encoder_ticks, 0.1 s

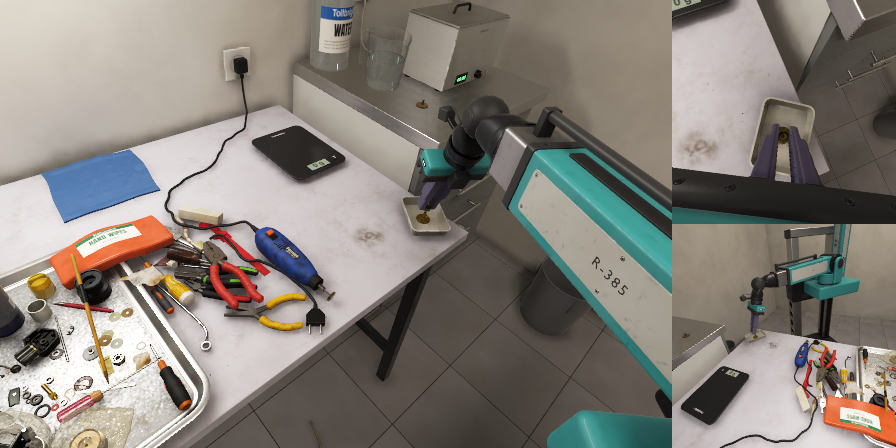R joints 76 87 45 0 -68 0, 212 -631 50, 8 -31 -95, -97 -25 0, 15. Torso joints 559. Camera 427 55 588, -2 -73 -68, -99 -6 9
2909,3042,45,2051,1269,2046,15,559

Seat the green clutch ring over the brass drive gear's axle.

2910,3039,45,2051,1273,2046,0,559
